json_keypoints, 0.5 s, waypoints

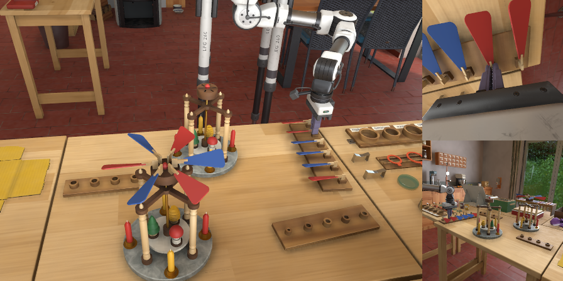R 610 236 40, 0 6 -100, -99 -12 -1, 3. Base. Camera 1594 -136 703, -80 2 -59, -1 100 5
{"arm": {"points": [609.9, 228.2, 160.1, 621.1, 237.3, 40.4, 598.1, 234.5, 40.3]}, "base": [0.0, 0.0, 0.000]}

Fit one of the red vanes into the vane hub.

{"arm": {"points": [646.8, 135.2, 274.5, 654.1, 147.4, 154.9, 638.3, 134.4, 154.4]}}
